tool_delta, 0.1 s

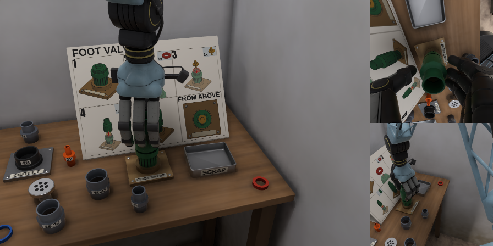R -94 420 617, -1 100 0, -5 0 -100, 68, tips 0 -46 176, 30 44 178, 0 45 178, -30 45 178. Camera 548, 0 55 84, 100 0 0

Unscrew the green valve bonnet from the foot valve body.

R501500500500500500501t500499500i500500500m500500500r500500500
